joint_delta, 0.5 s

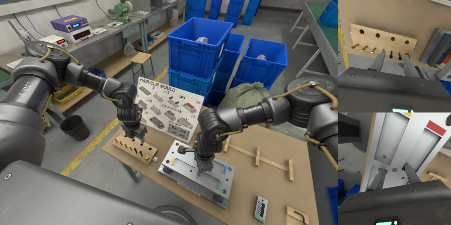R joints 88 1 -117 112 -66 -11 84, 376 -40 137, 0 0 -100, 91 42 0, 53. L joints 93 39 -124 118 -59 -13 -26, 420 279 137, 0 0 -100, -20 -98 0, 50. Torso joints 862. Base. Camera 126 23 754, 63 19 -76, 29 -96 0

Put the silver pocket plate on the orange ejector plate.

R490500495494502492494490 L500501500502500498501500 B500500500
